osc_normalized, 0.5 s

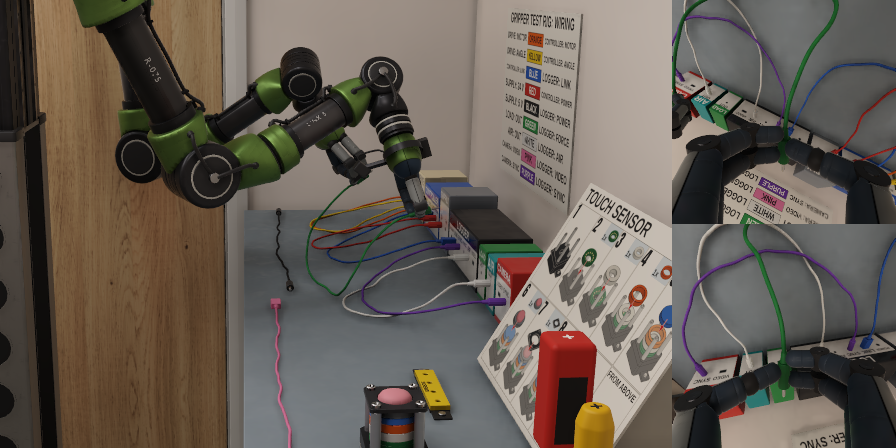R 593 -68 149, 32 13 -94, -2 99 13, 4, tips 0 -11 126, 12 10 129, -12 10 129. L 511 127 171, 56 -19 -81, -16 93 -33, 2, tips 0 10 126, 12 -9 130, -12 -10 130. Base. Camera 293 -1671 527, 9 97 -23, 100 -9 1

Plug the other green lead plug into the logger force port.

[0.001, -0.002, -0.179, 0.000, 0.000, 0.000, 1.00, 0.000, 0.000, 0.000, 0.000, 0.000, 0.000, 0.000, 0.000, 0.000, 0.000, -0.005, -0.179, 0.000, 0.000, 0.000, 1.00, 0.000, 0.000, 0.000, 0.000, 0.000, 0.000, 0.000, 0.000, 0.000, 0.000, 0.000, 0.000]
